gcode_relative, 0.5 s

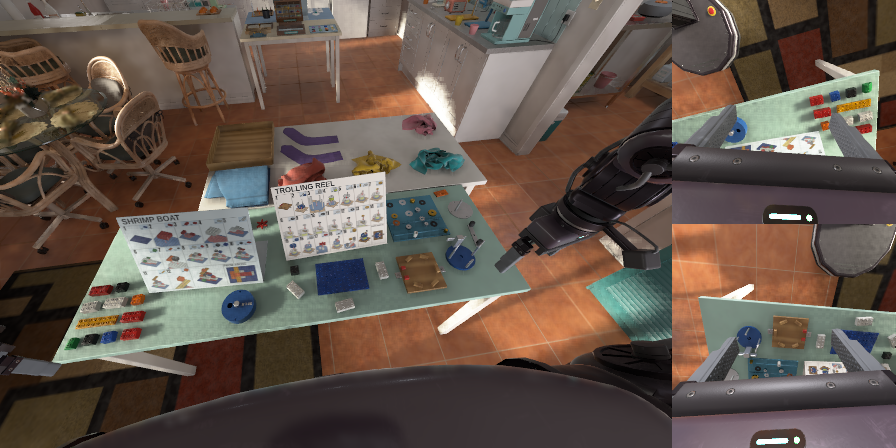R 305 -446 426, 0 0 -100, -17 99 0, 110. L 277 531 359, 0 0 -100, 34 94 0, 110. Base. Camera 126 -40 852, 60 -8 -79, -15 -99 -2

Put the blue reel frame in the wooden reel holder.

T1 G91 G1 X4.9 Y38.0 Z-126.6 A0.1 B-0.4 C26.0 S110.0
T2 G91 G1 X0.0 Y-0.3 Z0.3
